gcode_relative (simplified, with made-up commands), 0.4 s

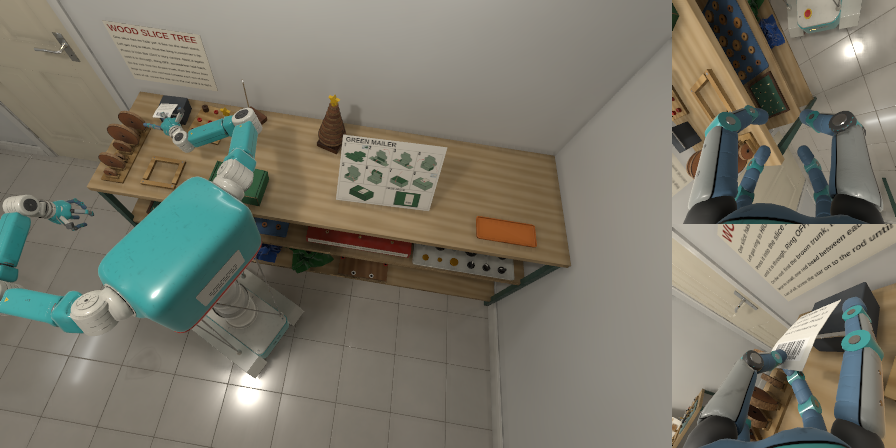R 632 -417 951, 95 -28 -16, -14 9 -99, 0, tips 0 -5 122, 80 0 120, 0 4 123, -81 0 120. L 505 101 957, -4 -41 -91, -65 70 -29, 50, tips 0 32 123, 32 0 123, 0 -31 123, -32 0 123. Base. Camera -576 112 2176, 21 -39 -90, -83 -56 5

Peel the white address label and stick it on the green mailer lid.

T1 G91 G1 X-30.3 Y87.0 Z6.7 A0.3 B0.6 C10.9 S0.0
T1 M100 (index) -2.4 0.0 0.9
T2 G91 G1 X0.0 Y0.0 Z0.0 A0.0 B0.0 C0.0 S50.3
